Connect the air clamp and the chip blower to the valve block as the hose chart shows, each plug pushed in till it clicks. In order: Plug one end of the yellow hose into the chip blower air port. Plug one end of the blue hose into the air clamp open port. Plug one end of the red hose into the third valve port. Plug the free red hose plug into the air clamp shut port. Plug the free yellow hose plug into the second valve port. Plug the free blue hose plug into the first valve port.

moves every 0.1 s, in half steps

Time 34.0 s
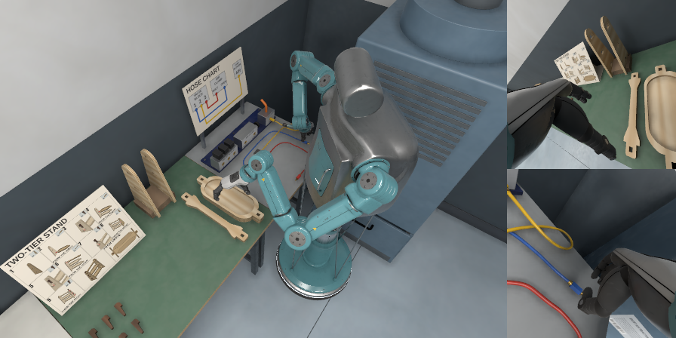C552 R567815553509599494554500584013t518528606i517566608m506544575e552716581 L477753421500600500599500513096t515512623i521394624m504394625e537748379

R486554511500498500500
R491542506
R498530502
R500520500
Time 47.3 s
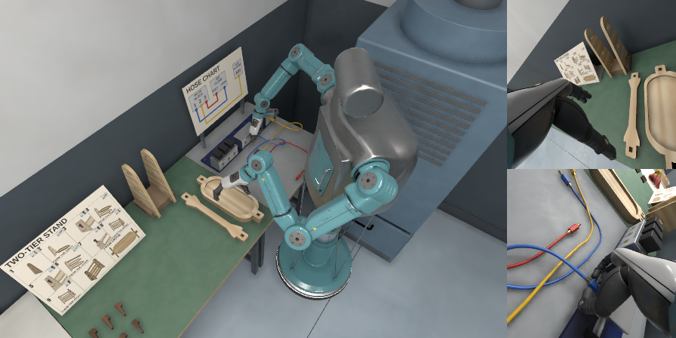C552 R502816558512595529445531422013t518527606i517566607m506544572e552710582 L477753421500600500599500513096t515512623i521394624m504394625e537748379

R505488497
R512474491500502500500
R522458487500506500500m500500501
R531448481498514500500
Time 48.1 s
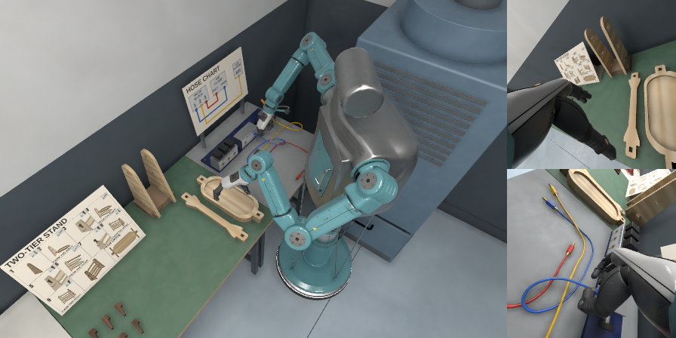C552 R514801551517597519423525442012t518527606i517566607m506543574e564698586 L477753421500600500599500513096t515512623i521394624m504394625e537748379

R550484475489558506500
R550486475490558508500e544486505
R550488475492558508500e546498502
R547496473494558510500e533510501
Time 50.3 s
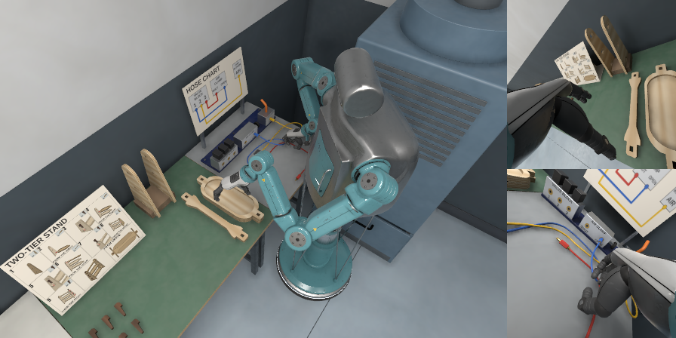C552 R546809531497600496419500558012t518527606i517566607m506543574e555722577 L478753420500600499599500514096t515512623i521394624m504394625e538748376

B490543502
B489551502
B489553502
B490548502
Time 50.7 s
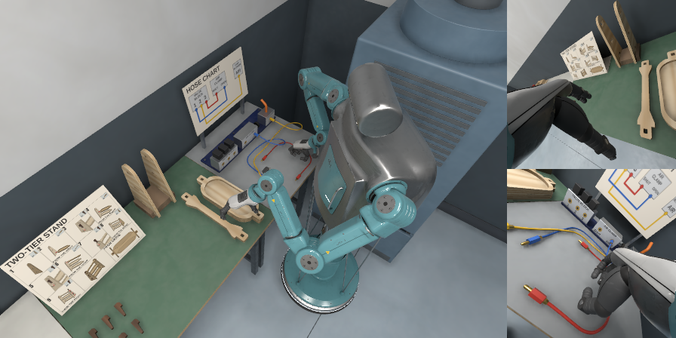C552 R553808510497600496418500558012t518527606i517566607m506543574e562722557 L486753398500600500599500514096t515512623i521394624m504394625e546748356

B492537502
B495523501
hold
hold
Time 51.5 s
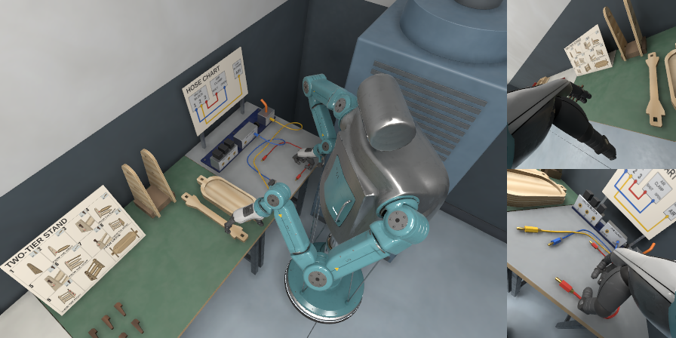C552 R557808499497600496418500557012t518527606i517566607m506543574e565722546 L490753387500600500599500514096t515512623i521394624m504394625e550748345

hold
R498510498
R496520491500502500500
R493534485500504500500
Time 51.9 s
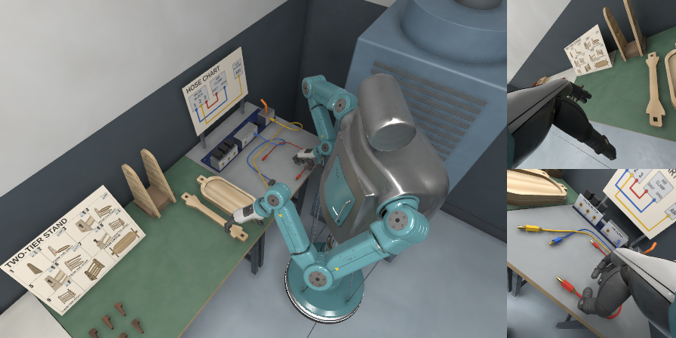C552 R556810499497600496418500558012t518527606i517566607m506543574e564724545 L490753387500600500599500514096t515512623i521394624m504394625e550748345

R490546482500504500500
R491552486500504500500
R494550489
R497538495498502500500
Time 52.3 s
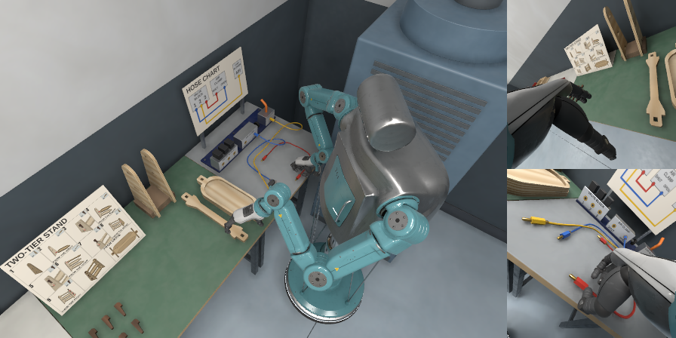C552 R555820496497600496420500560012t518527606i517566607m506543574e562733540 L490753387500600500599500514096t515512623i521394624m504394625e550748345

R500528498
R500518500
R500510500
hold
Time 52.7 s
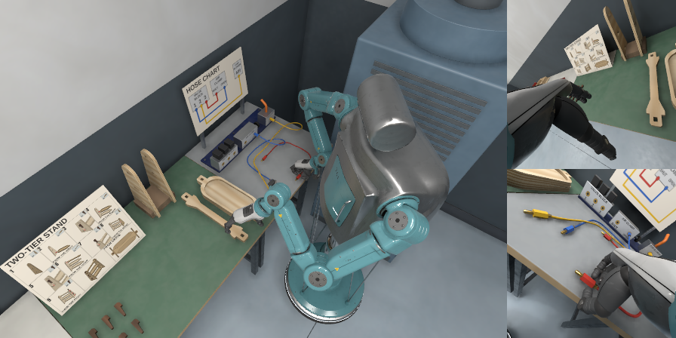C552 R554824495496600495420500560012t518527606i517566607m506543574e562735539 L490753387500600500599500514096t515512623i521394624m504394625e550748345

hold
Rt500503500i500497500
R500500500t500505500i501495500
hold
Ri501495500
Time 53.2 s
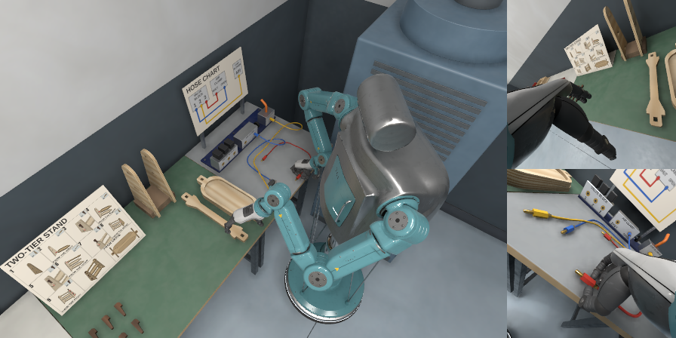C552 R554825495496600495420500560007t518531606i518562608m506543574e562735539 L490753387500600500599500514096t515512623i521394624m504394625e550748345

Rt500502500i500495500
Ri500495500
Rt500501499i500497499
Rt501510495i502490494m500500497
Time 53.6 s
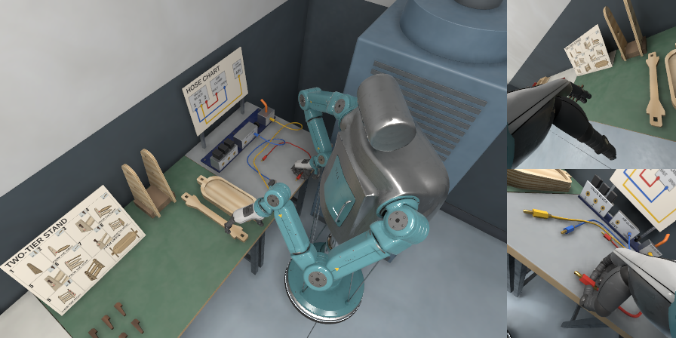C552 R554824496496600495420500560004t518532607i518559608m506543574e562735539 L490753387500600500599500514096t515512623i521394624m504394625e550748345

Rt502518489i504484488
Rt502519489i504483488m500500497
Rt502520489i504481488m500500497
Rm500500497
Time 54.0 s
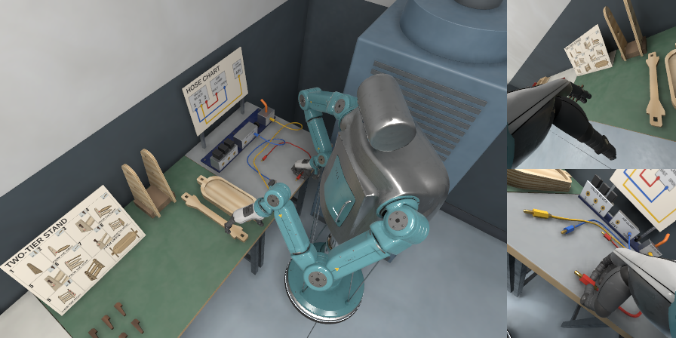C552 R554824495496600495420500560002t518534605i518558607m507543571e562735539 L490753387500600500599500514096t515512623i521394624m504394625e550748345

Rt502520488i504480487m500500497
Rm500500497
hold
Ri504480486m500500497
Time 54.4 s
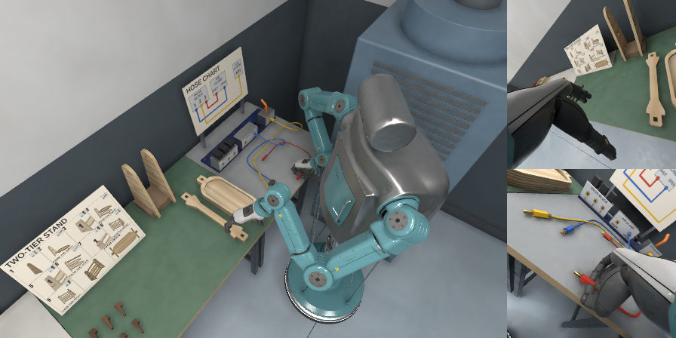C552 R554824495496600495420500560001t518534606i519558608m507543567e562735539 L490753387500600500599500514096t515512623i521394624m504394625e550748345

R500498500
R500494500
R500484500m500501498e493490504
R498470500
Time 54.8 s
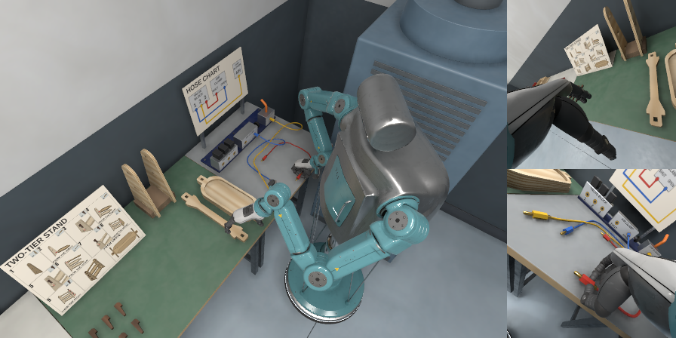C552 R555823496496600495420500560001t518535606i519558608m507544564e561734539 L490753387500600500599500514096t515512623i521394624m504394625e550748345

R491460504502506500500
R481454508502516498500
R467454515500528500500
R452456525500540500500
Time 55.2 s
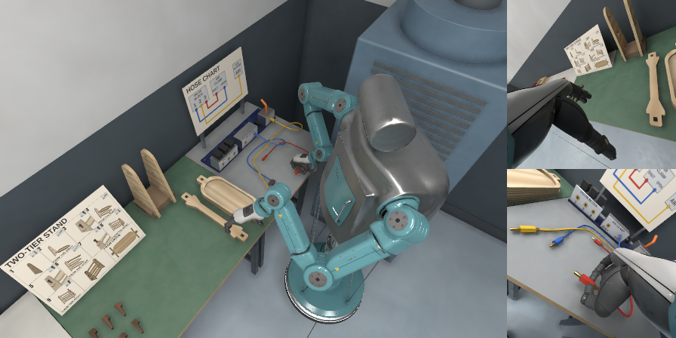C552 R551814497497600496427500568002t518535606i518558608m507544563e561729542 L490753387500600500599500514096t515512623i521394624m504394625e550748345

R440458534500548500500
R430460538500556500500
R427466539502560500500
R427472539502560500500
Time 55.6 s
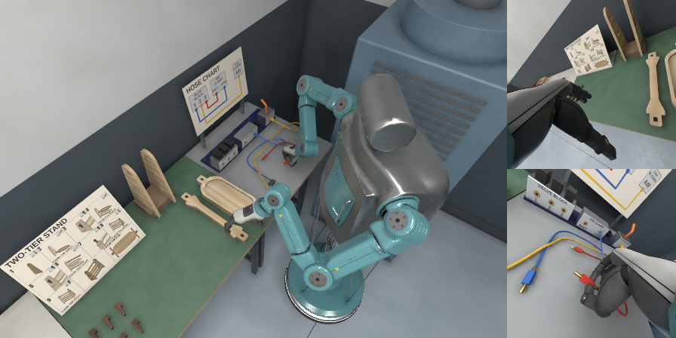C552 R537806505495600498458500591002t518535606i518558608m507544563e559722544 L490753387500600500599500514096t515512623i521394624m504394625e550748345

R427482539502558500500
R427492540502560500500e469492488
R427502539500560500500
R427506539500560500500
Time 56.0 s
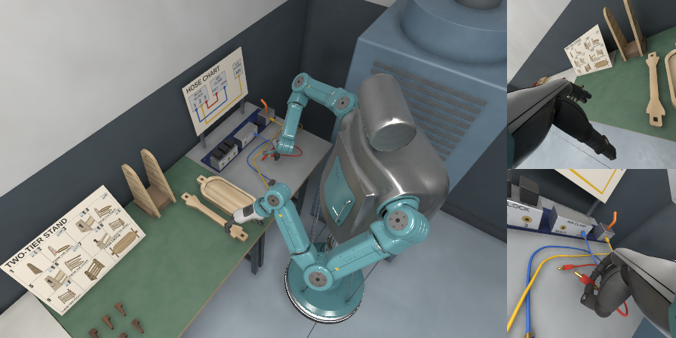C552 R521804513495600500500500600002t518535606i518558608m507544563e553720542 L490752387500600500599500514096t515512623i521394624m504394625e550748345

R432512537502560500500
R438516534502558500500
R447520528500554500500
R460520523500548502500
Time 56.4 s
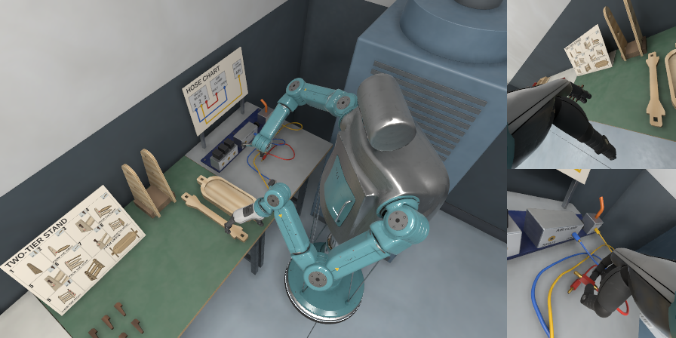C552 R509807520496600502541499591002t518535606i518558608m507544563e547724536 L490753387500600500599500514096t515512623i521394624m504394625e550748345

R475518516500538502500
R486514511502526500500
R493510506500514500500
hold
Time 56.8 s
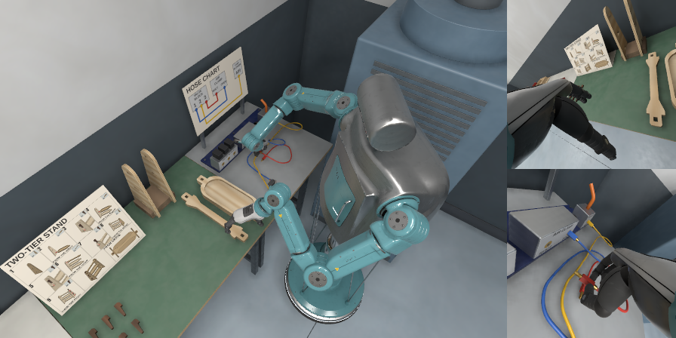C552 R505810522497600503559499580002t518535606i518558608m507544563e544727533 L490753387500600500599500514096t515512623i521394624m504394625e550748345

Ri505479484m500501499
hold
hold
hold
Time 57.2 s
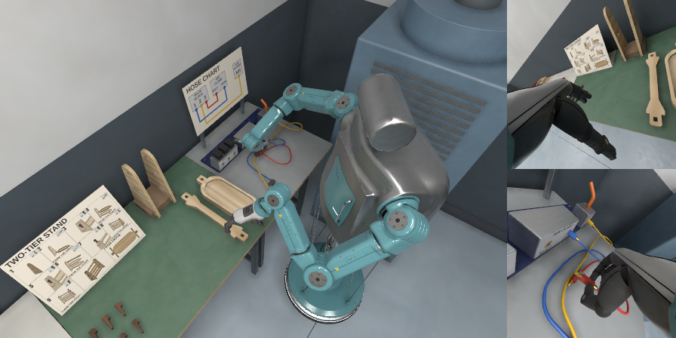C552 R505810522496600503560500580002t518535606i518558608m507545562e544727533 L490753387500600500599500514096t515512623i521394624m504394625e550748345

hold
R498500502
hold
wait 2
B501500500
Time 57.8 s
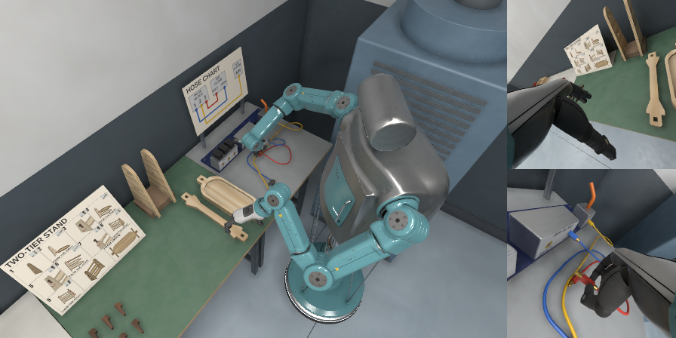C552 R504810523496600503559500580002t518535606i518558608m507545562e544727533 L490753387500600500599500514096t515512623i521394624m504394625e550748345

B507506500
R500500500 B517517500
R497498497502500500500 B526526499
R496498493 B528528499
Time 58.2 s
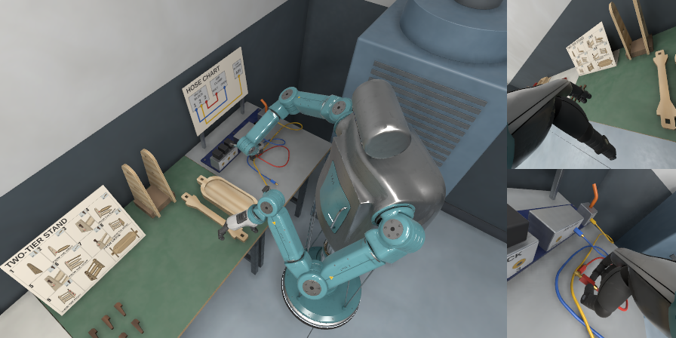C552 R498810514496600504560499580002t518535606i518558608m507545562e538727526 L483753379500600500599500514096t515512623i521394624m504394625e544748338

B522522499
B511510500
hold
hold
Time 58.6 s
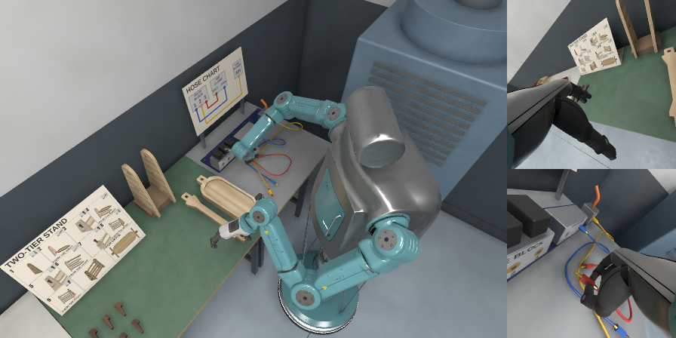C552 R494810510496600504560499580002t518535606i518558608m507545562e533727519 L479752374500600500599500514096t515512623i521394624m504394625e539748332

hold
hold
hold
hold
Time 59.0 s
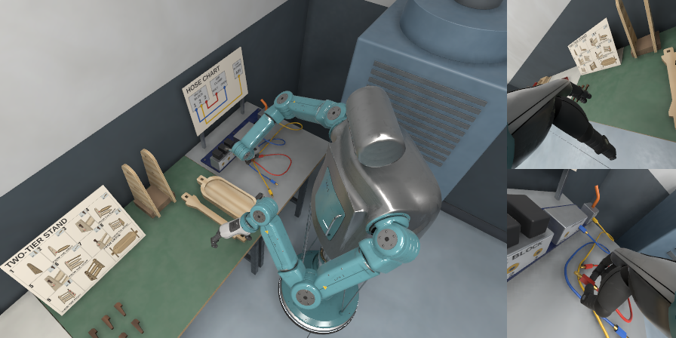C552 R494810510496600504560499580002t518535606i518558608m507545562e533727520 L479753374500600500599500514096t515512623i521394624m504394625e539748332

R500500502
hold
hold
hold
Rt502519489
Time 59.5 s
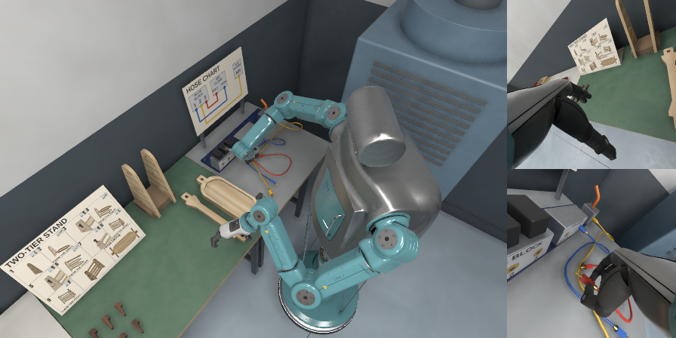C552 R494810510496600504560499580002t518535606i518558608m507545562e533727519 L479753374500600500599500514096t515512623i521394624m504394625e539748332

hold
hold
hold
R493500504
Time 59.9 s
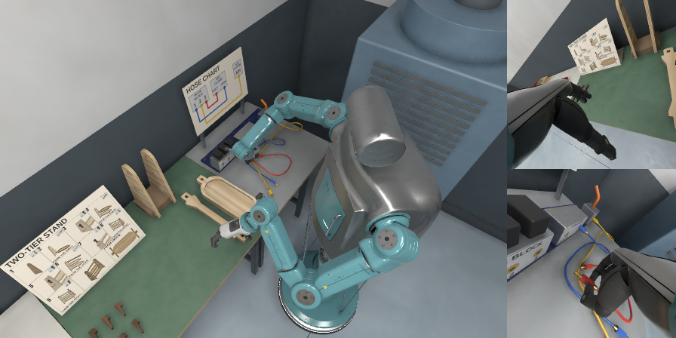C552 R494810510496600504560499580002t518534606i518558608m507545562e533727519 L479753374500600500599500514096t515512623i521394624m504394625e539748332

R484500510
R469502519500500502500
R459504527503502503500
R453510531
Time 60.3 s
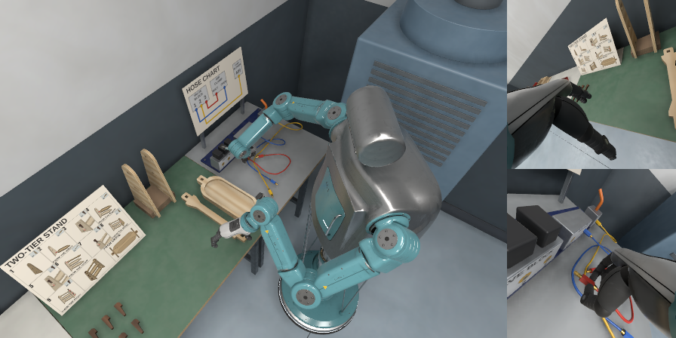C552 R489811513495600504560499580002t518534606i518558608m507545562e531728518 L479753374500600500599500514096t515512623i521394624m504394625e539748332

R457518530
R466522524500500502500
R475522516
R486514509
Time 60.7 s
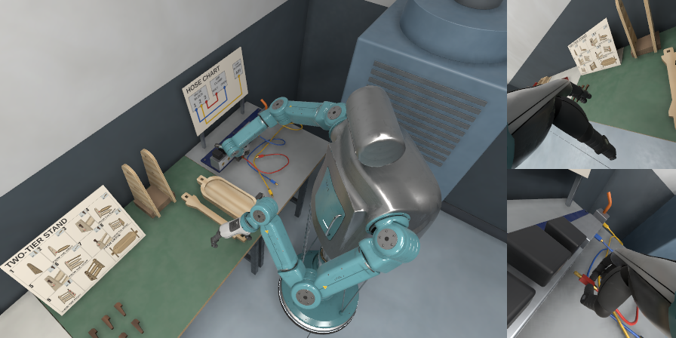C552 R481815518495600505561500579002t518534606i518558608m507545562e528731512 L479753374500600500599500514096t515512623i521394624m504394625e539748332

R493506506
R497500503
hold
hold
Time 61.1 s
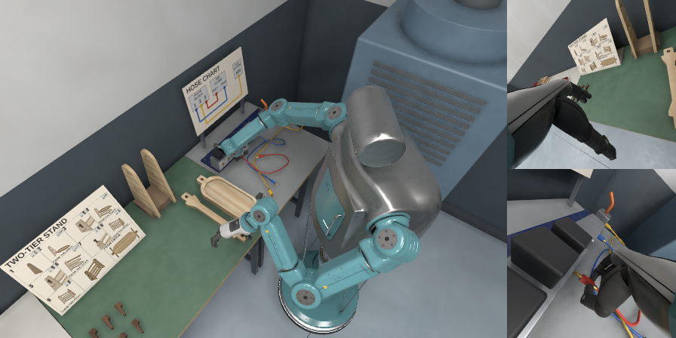C552 R480815519494600505561500580002t518534606i518558608m507545562e527731512 L479753374500600500599500514096t515512623i521394624m504394625e539748332

hold
R497500503
R495500505
R493500506
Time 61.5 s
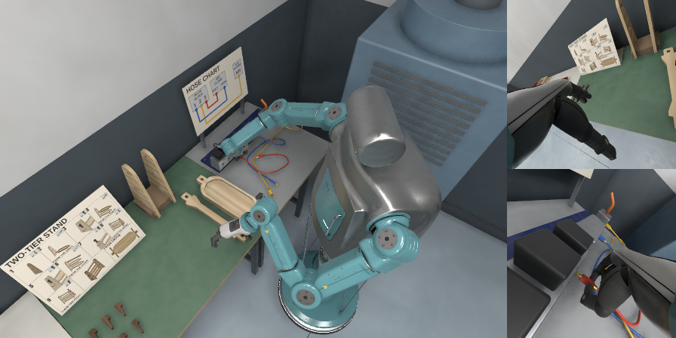C552 R479815520494600505561499579002t518534606i518558608m507545562e527731511 L479753374500600500599500514096t515512623i521394624m504394625e539748332

R493500506
R493498506
R493498506
R493500506
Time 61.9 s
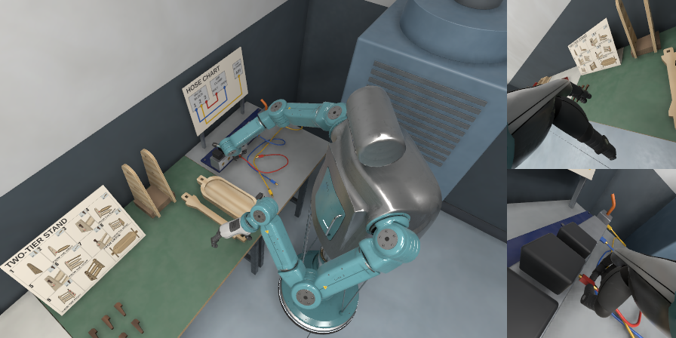C552 R478815520494600505561500580002t518534606i518558608m507545562e526731510 L479753374500600500599500514096t515512623i521394624m504394625e539748332

hold
R495500505
hold
hold
hold
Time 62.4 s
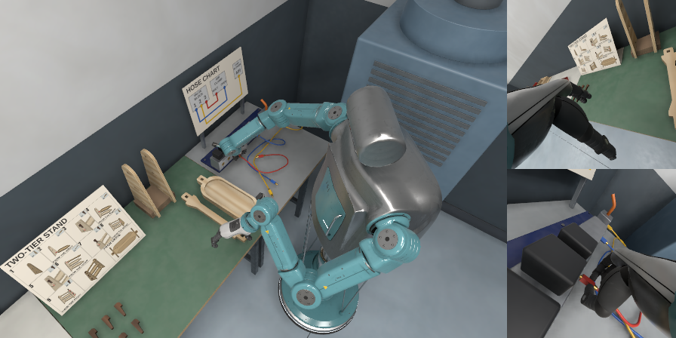C552 R478815521494600505561500580002t518534606i518558608m507545562e526731510 L479753374500600500599500514096t515512623i521394624m504394625e539748332

R493500506
R490500508
R486500509
R485500507
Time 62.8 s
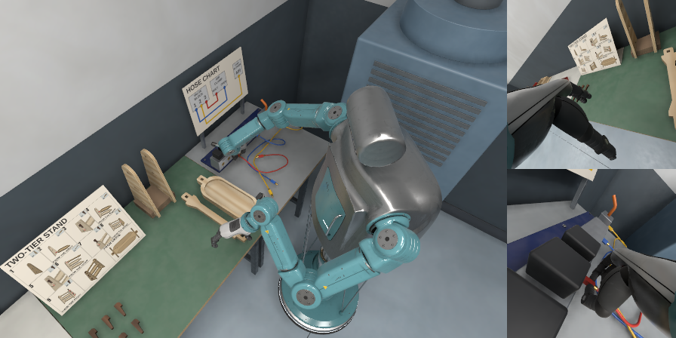C552 R477815522495600505561499579002t517534606i518558608m507545562e525731509 L479752374500600500599500514096t515512623i521394624m504394625e539748332

R481498508
R480498511
R480500511
R477500509t505520487i505480486
